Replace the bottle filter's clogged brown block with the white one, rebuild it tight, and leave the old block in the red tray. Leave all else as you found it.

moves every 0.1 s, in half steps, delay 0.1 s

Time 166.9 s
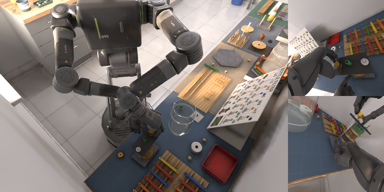C553 R490721358507598481530480407000t532578595i529610621m506540564r490537559l478537554e411640379 L504681338500600500413500549026t514474624i524432625m506434625r490458556l478458551e545604391

L499498502500618500500i500501500
L500498500500616500500t500501500r500500501l500500501e581484553
Ri498487504 L499500502500614500500i500499500m500499500r500501502l500502502
L498498501500608500500i500499500e561488550
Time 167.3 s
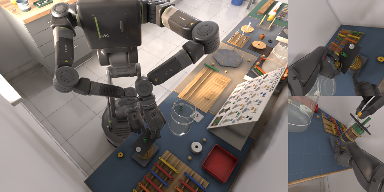C553 R490721358507598481530480407000t532578595i528609621m506540564r490537559l478537554e411640380 L504681338501600500475500597026t514474624i524434625m506434625r490458557l478458551e561601401

L498496501499602502500t501501500m500498500r500501502l501501503e534472534
L498496499499576502500i500499500r500501506l501500503
L501496498499540502500l501501503
Ll500500502
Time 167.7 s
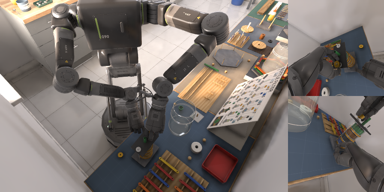C553 R490721358507598481530480407000t532578595i528610622m506540564r490537559l478537554e411640379 L504681338500600500536500593028t514475624i524432625m506432625r490460561l479460555e566596406

Li500499500r500500502l500500502
Lr500500502l500500502
Ri499487504 Lt501498500i500501500m500501500r500500502l501501503
Lt501495500i500503500m500504500
L498498501500498500500m500504501
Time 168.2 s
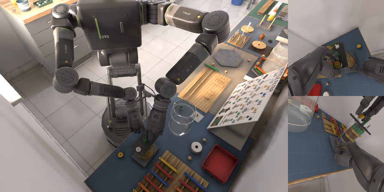C553 R490721358507598481530480407000t532578595i529610622m506540564r490537559l478537554e411640379 L504681338500600500537500593027t515474624i524432625m506432625r490460565l479461559e566596406

Lt500496500i500503500l500500501e504512501
L496498501500492500500t500501500i500503500m500503500e508524502
L498498501500460500500t500498499i500499500m500501499e503532497
L498498501500422500500t501491498i499502500m500503499r500500498l500500498
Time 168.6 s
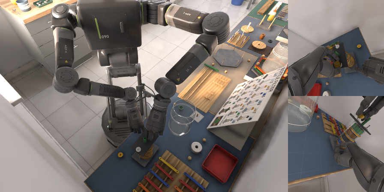C553 R490721358507598481529480407000t532578595i529609622m506540564r490537559l478537554e411640379 L504681338500600500533500595022t515473624i524435625m506436625r490460566l479461560e567600406

Ri498488503 L498498499498398499500t502484496i499505499m500505498r500500497
Ri499488503 L496496499498388499500t502484495i499507498m500507497l501500497e441516451
L496496499499382498500t503483496i499508498m500507498r500500497l501499497
L497496497499382498500t504483495r500500497e412516441
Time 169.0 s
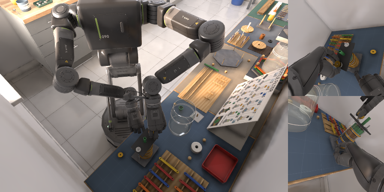C553 R490721358507598481529480407000t532578595i528610621m506540564r490537559l478537554e410640379 L504681338499600500464500593018t513470624i524436625m506438624r490460563l479461557e557605398

L497496497501382498500l501500498
L499496498500380500500r500500497l500500498e411520455
L499496498500380500500t505483495i499506498l500500498
L501496498501380498500e415524469
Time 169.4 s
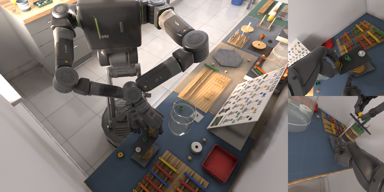C553 R489721358507598481529480407000t532578595i529610621m506540564r490537559l478537554e411640380 L504681338499600500408499538018t513470624i523436625m506438625r490460560l479460554e540609389

L500496500501380498500r500499498l500499498e421518477
L500496500499380498500
Ri498487504 L500496500498414499500
L502496501500456500500t506483495r499499499l500499499
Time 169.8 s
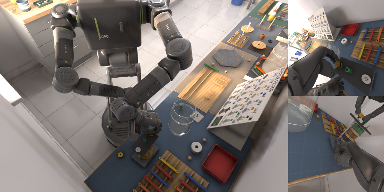C553 R489721358507598481529480407000t532578595i529610621m506540564r490537559l478537554e411640380 L503681338500600500408500461018t513470624i523436625m506438625r491459558l479459552e527614385

hold
hold
Lt504485496m499505498r500499499
L502496499500508500500t502493498i500503499m500502499
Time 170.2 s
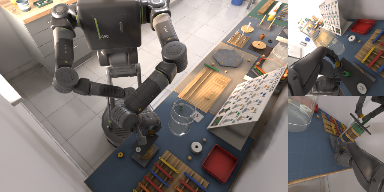C553 R490721358507598481530480407000t532578595i529611621m506540564r490537559l478537554e411640380 L503681338500600500413500451018t514470624i524436625m506438625r490458557l478458551e527615385

Ri497486504 L502496499500544500500t499500500i500499500m500499500r500501500e520478503
L502496499498584499500t500501500r500501501
L502496499500608500500t500502500i500499500m500498500
L500496500500616500500t500502500i500498500m500498500e567462520
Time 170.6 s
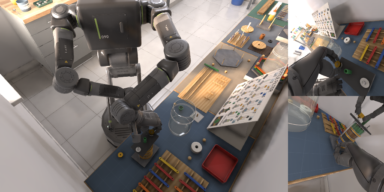C553 R490721358507598481530480407000t532578595i529610621m506540564r490537559l478537554e411640379 L503681338500600499401500486021t514472624i524435625m506436625r490459557l478458551e534610387

Ri498486504 L499498502500616500500t500503500i500496500m500497500
L499498502500612500500i500498500e576462533
L499500502502612501500
L498498501500610500500m500497500r500500502l501502502e579476544
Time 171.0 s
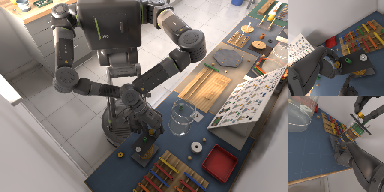C553 R490721358507598481530480407000t532578595i528610621m506540564r490537559l478537554e411640379 L504681338500600499421500561027t514475624i524432625m506434625r490459557l478458551e548603393

L497498503500612500500l501502503
L499498504500606500500r500501506l500502505e573488551
Ri498486504 L499496502500568500500t501500500i500499500l500501504
Ll500500503
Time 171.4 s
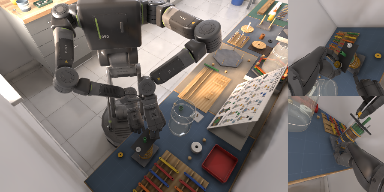C553 R490721358507598481530480407000t532578595i528610621m506540564r490537559l478537554e411640379 L504681338500600500482500598029t514475624i524432625m506431625r490460561l479461555e561600402

L496498499499504502500r500500502l500500503
Ri499486505 Lr500500502
L498498499500500500500r500500502
Lr500500502l501500501
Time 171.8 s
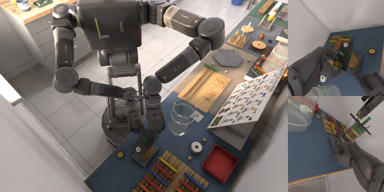C553 R490721358507598481530480407000t532578595i529610622m506540564r490537559l478537554e411640379 L503681338500600500488500599029t515475624i524431625m506431625r490460565l478461559e562600402

L499498502
Ri499485504 Lt500495500i500504500m500505500
L498498501500498500500
Lt500495500i500504500m500505500
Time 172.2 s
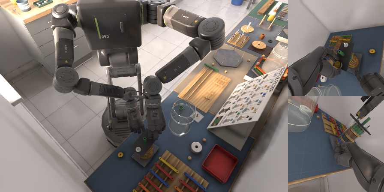C553 R490721358507598481529480407000t532578595i529609622m506540564r490537559l478537554e411640379 L504681338500600500488500599023t515472624i524434625m506434625r490460566l479461559e562600402

L498498501500498500500t500499500i500499500m500501500
Ri498486503 L499498502500476500500t501495499i500501500m500502499r500500499
L498498499500438500500t501489497i499504499m500504498r500500497l500500497e462504471
Ri499488503 L498498499500408500500t501493498i500503500m500502499
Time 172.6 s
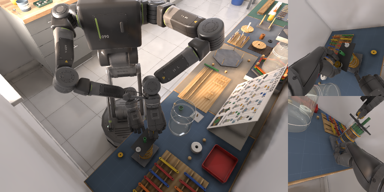C553 R490721358507598481529480407000t532578595i528609622m506540564r490537559l478537554e411640379 L504681338500600500470500595020t515471624i524435625m506437625r490460565l479461559e559601400

Ri499488503 L496496499498398499500t501491497i500502499m500502499r500500497l501500497e426510453
L496496499499396498500t503490497i500503499m500502499r500500497l501499497
Ri499488503 L498496499501396498500t504488497i499503499m500503499r500500497
L501496498500394500500t504486497i499504499m500504499r500500497l500500498e425528465
